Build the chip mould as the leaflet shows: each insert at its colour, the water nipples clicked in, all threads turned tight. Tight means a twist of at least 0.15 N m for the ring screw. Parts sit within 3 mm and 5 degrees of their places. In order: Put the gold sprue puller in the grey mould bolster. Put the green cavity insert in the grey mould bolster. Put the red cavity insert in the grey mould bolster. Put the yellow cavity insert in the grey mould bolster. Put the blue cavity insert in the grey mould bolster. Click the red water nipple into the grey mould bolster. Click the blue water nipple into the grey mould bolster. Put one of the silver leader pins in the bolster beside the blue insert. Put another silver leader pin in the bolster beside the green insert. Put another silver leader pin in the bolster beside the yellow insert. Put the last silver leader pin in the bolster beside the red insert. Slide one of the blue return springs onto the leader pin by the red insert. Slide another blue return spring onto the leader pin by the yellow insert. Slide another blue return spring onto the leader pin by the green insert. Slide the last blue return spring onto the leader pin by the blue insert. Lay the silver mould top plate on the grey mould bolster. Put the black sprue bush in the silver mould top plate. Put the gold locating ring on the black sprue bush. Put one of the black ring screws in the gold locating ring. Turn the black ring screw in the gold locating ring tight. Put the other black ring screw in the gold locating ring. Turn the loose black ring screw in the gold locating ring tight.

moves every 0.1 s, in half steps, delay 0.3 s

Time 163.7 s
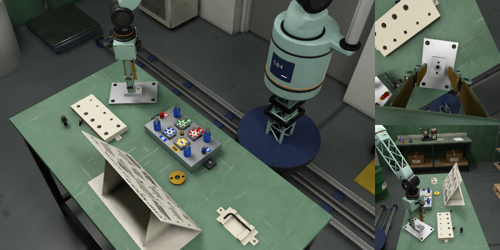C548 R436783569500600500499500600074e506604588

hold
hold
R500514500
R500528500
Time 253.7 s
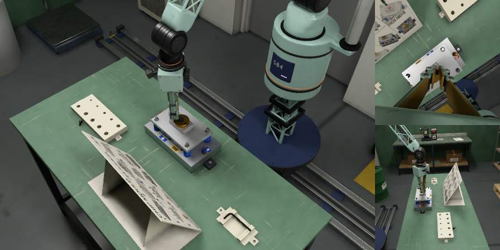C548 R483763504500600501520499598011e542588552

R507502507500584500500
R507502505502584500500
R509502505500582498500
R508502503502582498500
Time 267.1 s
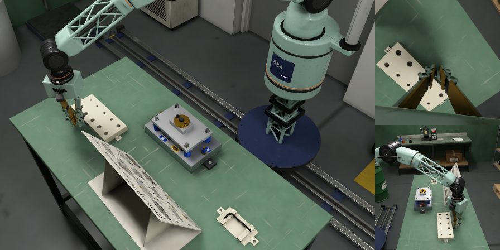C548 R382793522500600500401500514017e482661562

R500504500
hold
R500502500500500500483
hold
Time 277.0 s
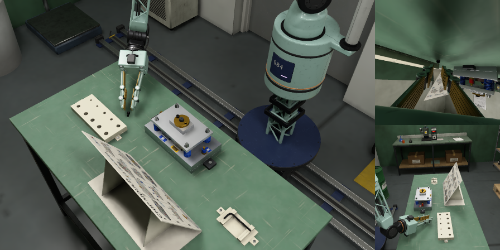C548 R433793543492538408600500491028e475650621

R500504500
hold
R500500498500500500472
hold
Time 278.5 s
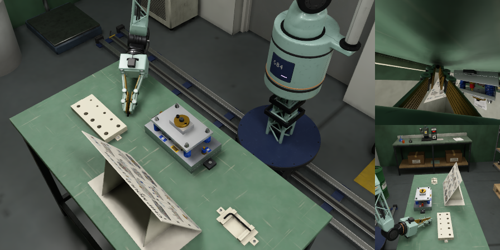C548 R433795543491537408600500490011e475649621

R513392487508490499500
R522390480514484499500
R533396472520478498500
R550406461528470499500
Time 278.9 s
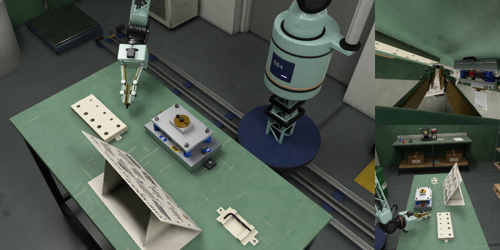C548 R434777542492540409600501491011e484630619

R563424451538464500500
R574448442547458503500
R578470438549454509500
R578488436550452513500
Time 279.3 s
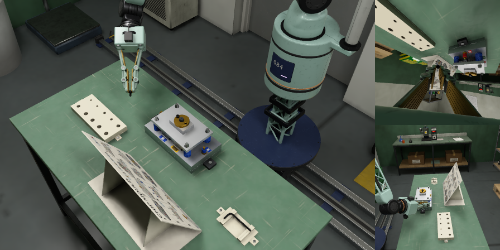C548 R443757536506554416600501507011e500606609

R578496440548454515500
R574500442546458519500
R571502444542460522500
R569502445539460524500
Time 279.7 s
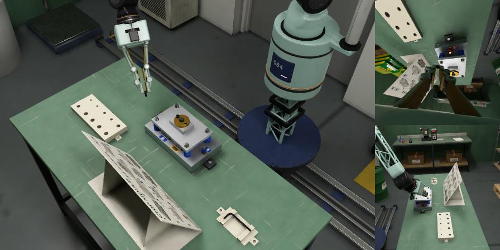C548 R459751523523579443592501538011e516593588

R567502445535462525500
R567502447533464527500
R563502449531464529500
R563508449529464531500
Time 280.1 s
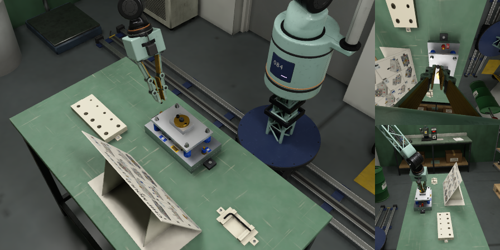C548 R474751512521594474578501563011e532586569

R563512449527464531500
R557516452523468530500
R548522461517474526500
R533526472510482517500
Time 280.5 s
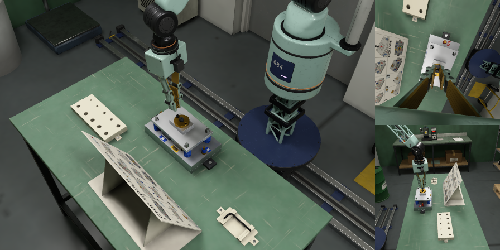C548 R487752502504600497559500581011e549582554

R517522486503490510500
R506516495500496502500
R502510500500498500500
R502506500
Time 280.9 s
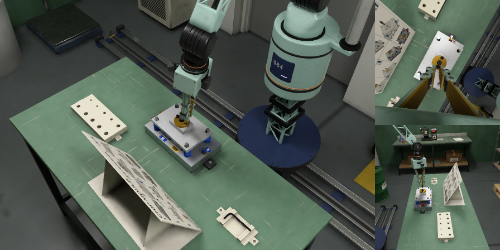C548 R496757494487599508545499589011e558582544

hold
hold
hold
hold
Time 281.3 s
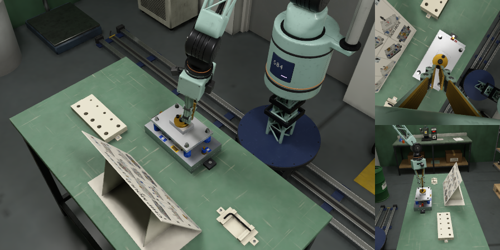C548 R497759494486599508544499590011e558583543

R500502500498500502500
R502504500496500504500
R502508500
R502510500
R500514500
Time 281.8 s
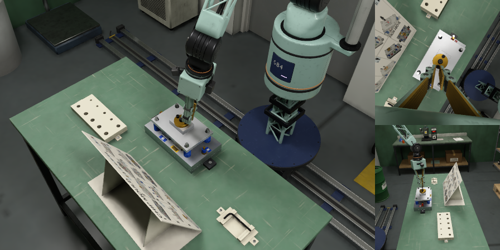C548 R497759494485599507544501590011e558583543

R500512500
R500512500
R500510500
R500508500
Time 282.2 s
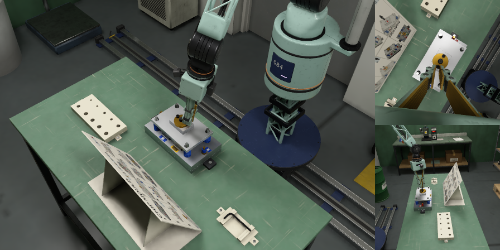C548 R497762494484599506544501590011e557584542

hold
hold
hold
hold
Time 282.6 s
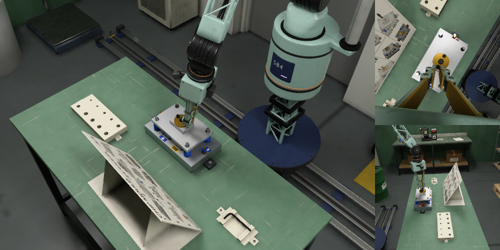C548 R497763494484598506544502590011e557585541

hold
hold
hold
R500500500500500500510
R500500500500500500506
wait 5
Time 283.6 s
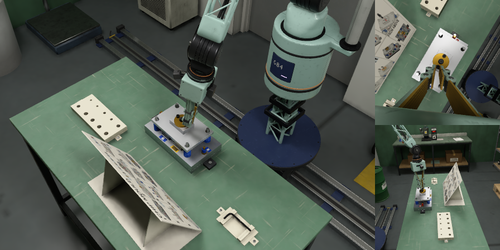C548 R497763494484599506544502590011e557584541

R500500500500494498500
R500500500498486496500
R498500502497478492500
R498500504497472490500
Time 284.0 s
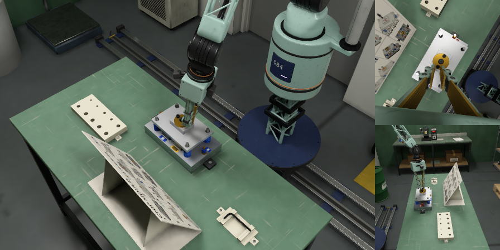C548 R497763494484599506543501590018e556584541

R498500504497470488500
R500500504497468486500
R500500502499468486500
R498502504499470486500
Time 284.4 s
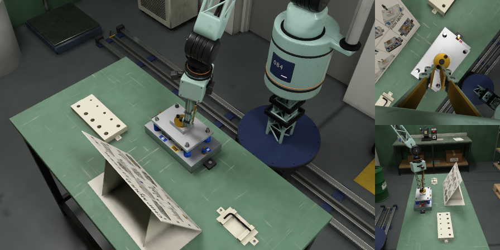C548 R497763495489599502527501596018e554584544

R500502504499478490500
R498502502499486494482
R500500498500514496500
R498500496500552498500
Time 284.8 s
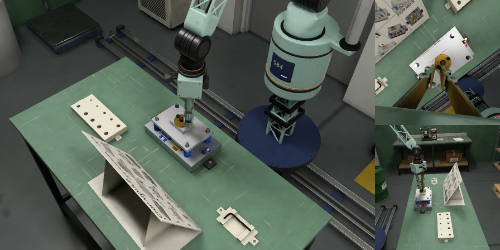C548 R497763495498600500505500600018e550585546

R497500492500578500500
R497500492500584500500
R495500492498584500500
R495500492498584500500
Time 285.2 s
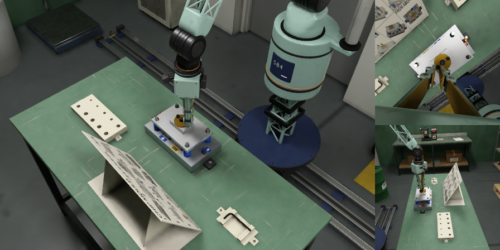C548 R497763495500600500525500597011e549586546

R493500495498584500500
R491500495498582500500
R492500497498582502500
R492500497500584502500
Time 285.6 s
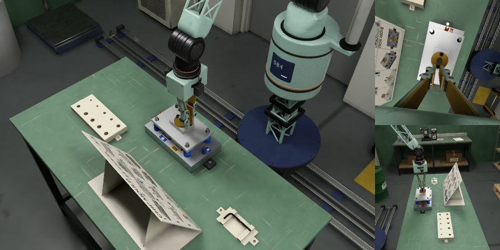C548 R496764493500600501577499563011e549587545

R490500499500582502500
R494500499498552502510
R500500500498488502506
R506500499500436502500
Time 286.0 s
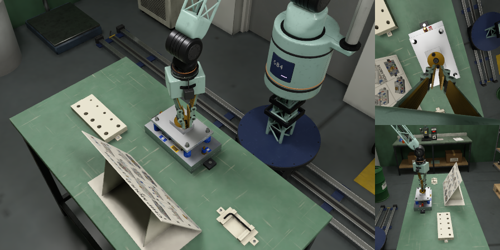C548 R494764493500600500600499507011e548588545

R508498501500416500500
R510498503500414500500
R509500505500416500500
R507502505500416500500
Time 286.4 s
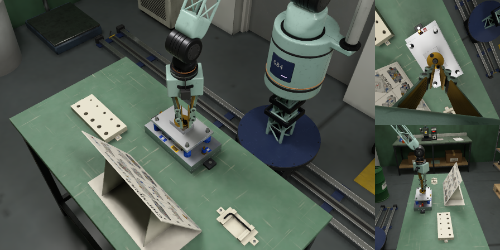C548 R494764493500600500598500521017e548587545

R505500506500418500500
R505498508500418500500
R505498508500416500500
R503500508500416500500
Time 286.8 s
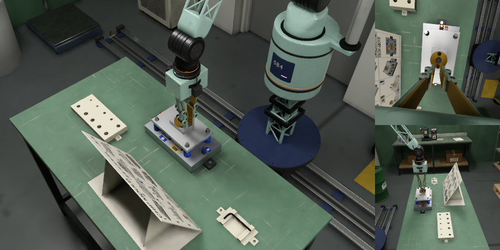C548 R496764494500600500567500574017e549587545

R501502506502438500483
R500502502502498500500
R499500494500556500500
R499500492500582500500
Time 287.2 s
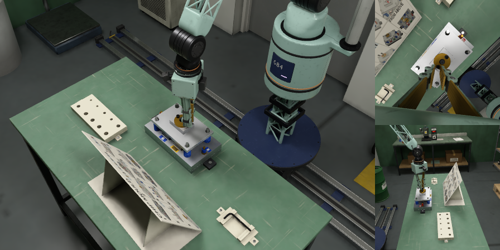C548 R497763495500600499513501599017e549586546

R497500492500586500500
R495500492500584500500
R493498493498584500500
R493498495498584500500
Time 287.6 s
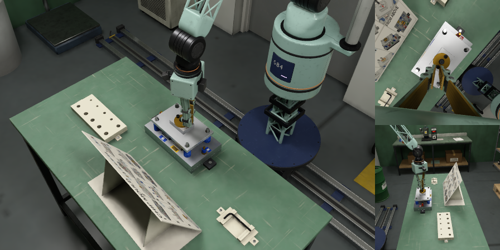C548 R496764494500600500549500587012e549587545

R491498495498582502500
R492498497498582502500
R492498497498582502500
R492498497498572502510
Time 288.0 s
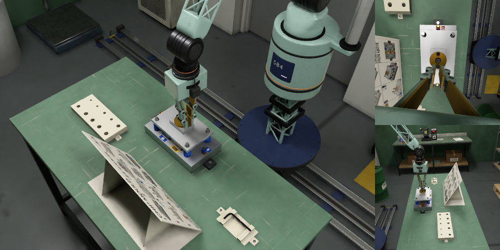C548 R495764493501600500590499543011e548588545

R498498498500514502506
R504498500500452502500
R508498499500420502500
R508500503500416500500
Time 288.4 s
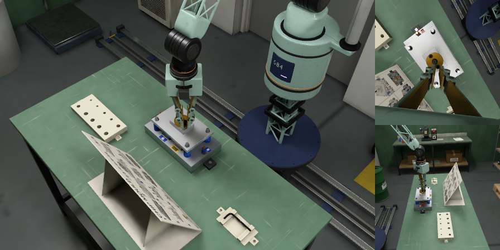C548 R493764493500600500600500491011e548588545

R508502503500416500500
R509500505500416500500
R509500505500416500500
R505500508500416500500
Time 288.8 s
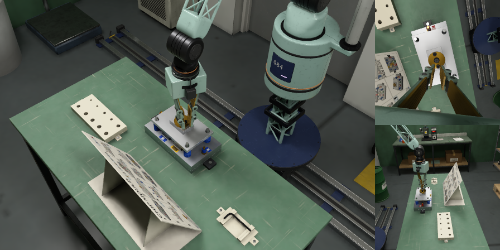C548 R495763493500600500589500545018e549587545

R503500508500418500500
R503498508500418500500
R503500508502422500482
R500500504502472500500
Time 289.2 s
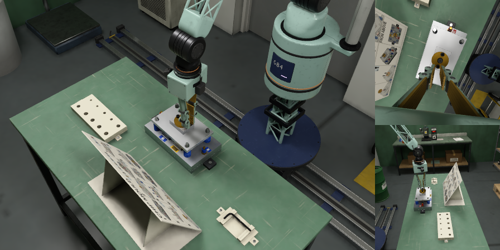C548 R496764494500600499547501588018e549586546

R500500498500536500500
R497500492500576500500
R497500492500586500500
R495500492500584500500
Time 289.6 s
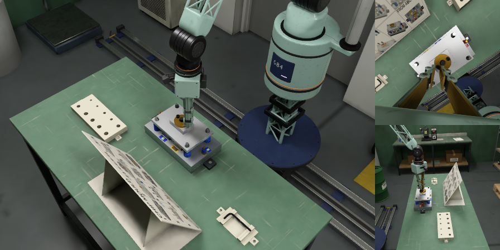C548 R497763495500600500514500599012e549586546

R493500493498584500500
R493500495498584500500
R491500495498584500500
R492500497498582502500
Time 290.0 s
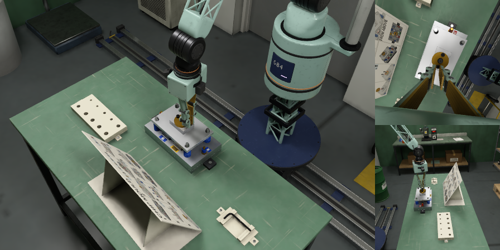C548 R496764494500600501568499573011e549587545

R492500499498582502500
R492500499500582502510
R496500500500540500506
R502500500500474502500
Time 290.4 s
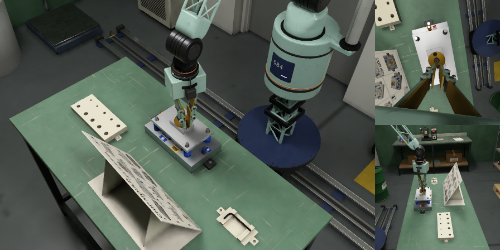C548 R494764493500600500598500520011e548588545

R506498501498430502500
R508500501500416502500
R508500503500414500500
R508500503500416500500
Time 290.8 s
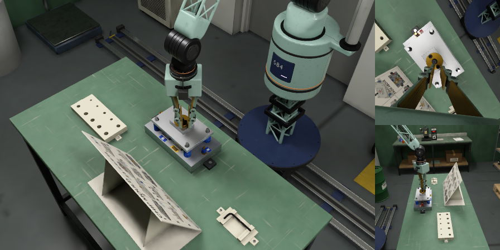C548 R494764493500600500600500509017e548588545

R507500505500416500500
R507500507500418500500
R505500508500418500500
R503498508500418500500
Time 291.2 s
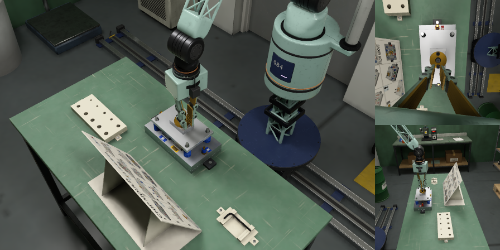C548 R496764493500600500575500566017e549587545

R503498508502416500500
R503500506502448500483
R500500500500512500500
R497502494500564500500
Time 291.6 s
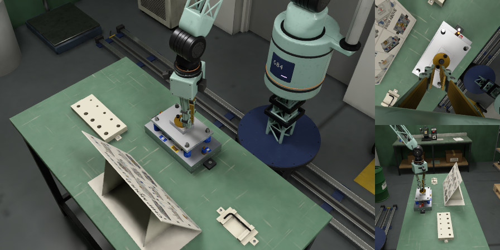C548 R496763495500600499524501597017e549586546

R497500492500582500500
R495500492500586500500
R495500492498584500500
R493500495498584500500
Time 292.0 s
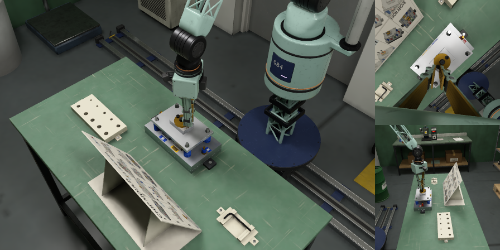C548 R496763494500600500537500593012e549586545

R491500495498584500500
R492500497498584500500
R492500497498582500500
R492500499500582502500
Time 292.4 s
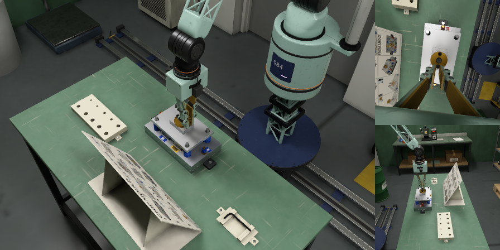C548 R495763493500600500584500554012e549587545

R492500499500572502500
R494500501500542502500
R498500500
hold
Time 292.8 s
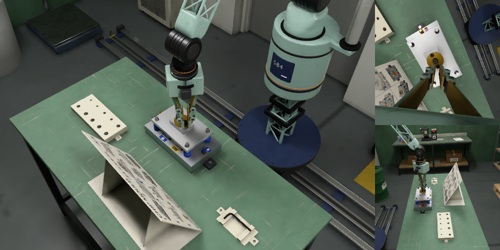C548 R494763493500600500600500496012e548588545

hold
R502500500500466500510
R506500499500432500506
R508500499498416500500
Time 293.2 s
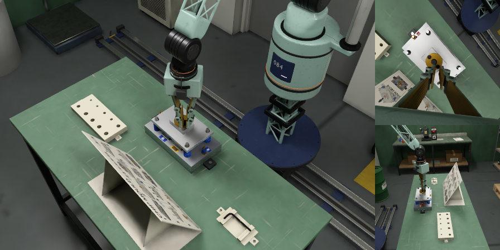C548 R493763493500600500599500484012e548588545

R508500501500414500500
R509500505500416500500
R509500505500416500500
R507500507500416500500
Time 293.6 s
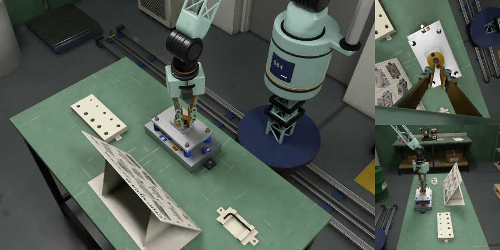C548 R494763493500600500595500531018e548587545

R505500506500418500500
R505500508500418500500
R503500508500418500500
R503500508502422500482
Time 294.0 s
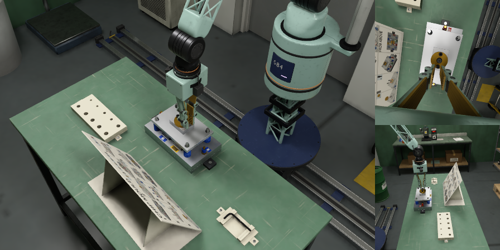C548 R496764494500600499559501580018e549586545

R500500504502472500500
R500500496500536500500
R497500492500576500500
R495500490500584500500
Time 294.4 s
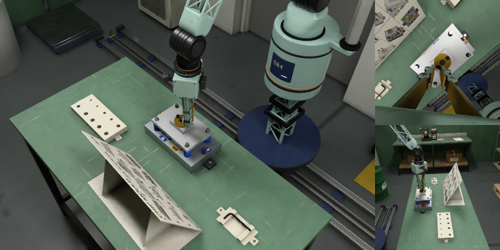C548 R497764495500600500508500600018e549586546

R495500492498584500500
R493500493498582500500
R493500493498582500500
R491500495498582500500
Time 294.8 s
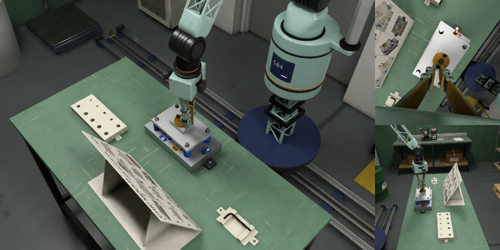C548 R496764494500600501557499582011e549587545

R491500495498584502500
R490500497498584502500
R490500497498582502510
R494500499498538502506
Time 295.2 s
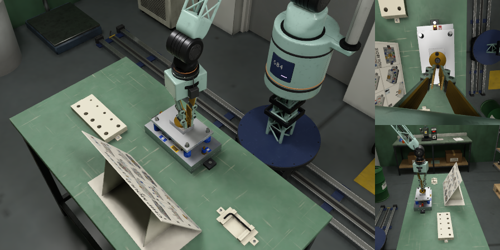C548 R495764493501600500594499535011e548588545

R502500498500474502500
R508500499500430502500
R508500503500416502500
R509500505500414500500
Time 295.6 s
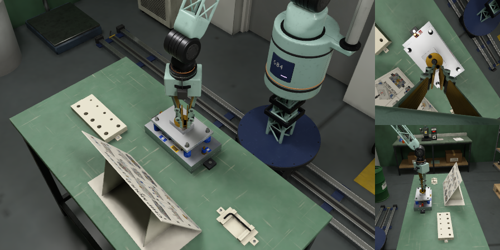C548 R493764493500600500600500496021e548588545

R509500505500416500500
R507500505500418500500
R507500505500418500500
R505500506500416500500
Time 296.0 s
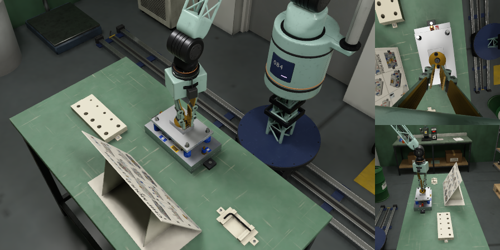C548 R495764493500600500585500553017e549587545

R503500508500416500500
R503498510500418500500
R503500506500448500483
R500500500500512500500
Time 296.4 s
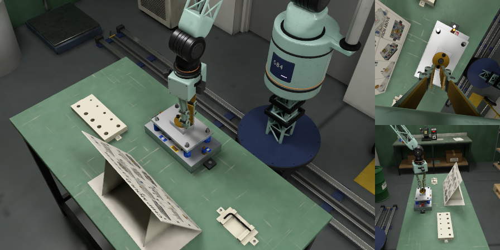C548 R496764494500600500538501592017e549586546

R497502494502564500500
R497500490500582498500
R495500490500584500500
R493500493498586500500
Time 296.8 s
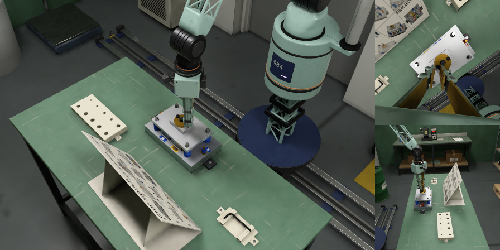C548 R496763495500600499522501597012e549586546

R493500493498586500500
R491500495498582500500
R491500495498582502500
R491500495498582502500
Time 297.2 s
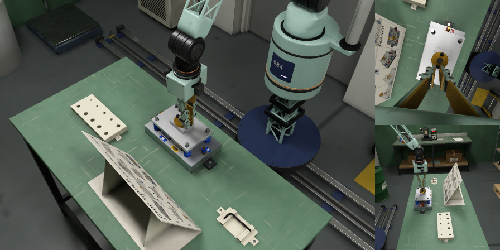C548 R496763493500600501575499566011e548587545

R490500497498582502500
R492500497500562502510
R498500498500502502506
R504500498498444502500
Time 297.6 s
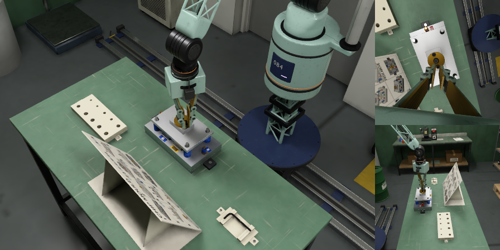C548 R494764493501600500599499511011e548588545

R508500501498418500500
R508500503500416500500
R508500503500416500500
R509500505500416500500
